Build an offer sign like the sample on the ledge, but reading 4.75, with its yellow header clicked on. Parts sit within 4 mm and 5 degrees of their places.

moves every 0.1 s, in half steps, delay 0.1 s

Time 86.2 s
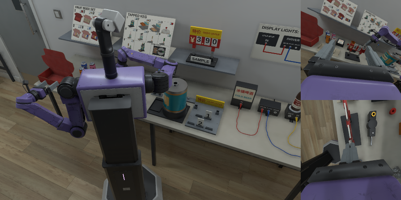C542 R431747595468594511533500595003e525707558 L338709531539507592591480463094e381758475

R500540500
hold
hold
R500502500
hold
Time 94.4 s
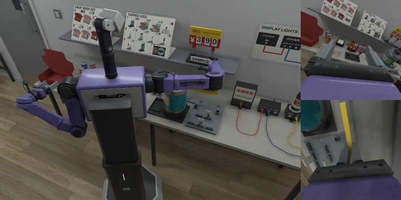C542 R588763577481596519542490590012e579685489 L338709531539507592591480463094e382757475

R395412528508502486500
R391414525509500488500
R391414525507500489500
R390414523508498490500
R389416522506500491500
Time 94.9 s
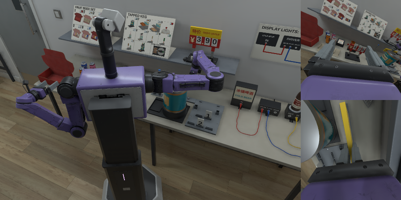C542 R566745582491596526541480589012e579682485 L338709531539507592591480463094e382757475

R385418519506498494500
R381422517
R377426515502498499500
R373436515501498502500
R368446516499496503500
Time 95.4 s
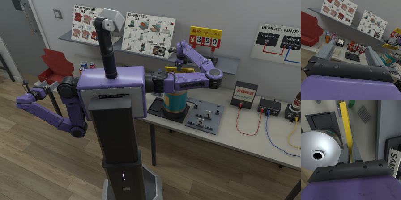C542 R541728586495596529540475588012e579683494 L338709531539507592591480463094e382757475

R362462517499496506500
R361476518500496507500e476510609
R357492520498496508500e468514612
R356506518497496511500e457516609
R356516518496496512500e450520606
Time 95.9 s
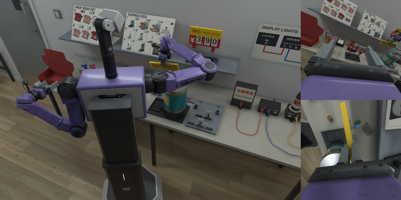C542 R512720589492596529538477589012e575685516 L338709531539507592591480463094e381758475

R358522517496496512500e440522605
R358526517496496512500 Le502498499
R359526519496496512500
R357522520493496511500e416522592
R356522518493496511500e410524586
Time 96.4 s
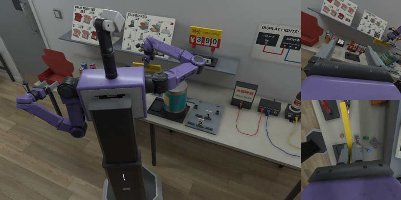C542 R482724593484596524538483591012e562689538 L338709531539507592591480463094e381758475

R356518518493496511500e401524580
R356516518495496510500e396520571
R356512518494496509500e387516565
R358510517494496509500
R358510517494496509500
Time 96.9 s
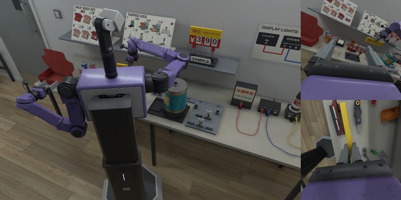C542 R452728597476595518536491593012e540693555 L338709531539507592591480463094e382757475

R359512519494496509500
R359522519494496509500
R368534518494498509500
R401546514494498506500
R438552510
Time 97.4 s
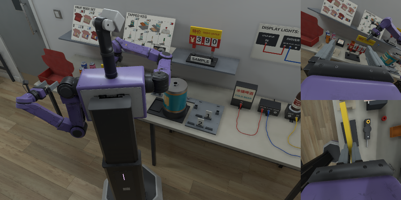C542 R422732600471595512534499594012e514694563 L338709531539507592591480463094e382757475

R474538507
hold
R503506501501500502500
R503502501
hold
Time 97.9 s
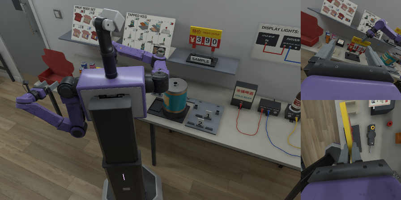C542 R414738601470595510533501594012e507698563 L338709531539507592591480463094e382757475

hold
hold
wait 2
R501498502
hold
hold
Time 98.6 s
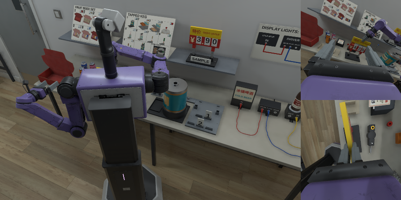C542 R414739601469595510533501594012e507698563 L338709531539507592591480463094e382757475

hold
R501508497
R501518497e502518496
R501526497
R500526500
R500524500
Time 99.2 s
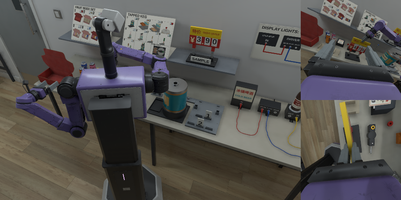C542 R414741601469595510533501594012e507700562 L338709531539507592591479463094e382757475

R500524500
R502522499
R502522499
R502520499
R500520500
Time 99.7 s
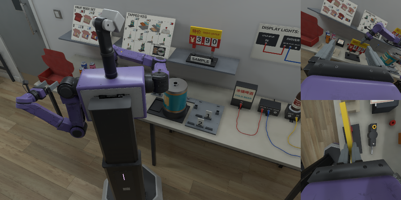C542 R414746601469595510533501594012e507703562 L338709531539507592591480463094e382757475

R499520498
R500524500500500500500
hold
hold
R501514502
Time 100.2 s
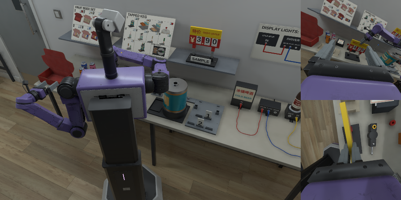C542 R414747601470595511533499594012e507703562 L338709530539507592591480463094e382757475

R501506502
R501496502
R500488500
R500488500
hold
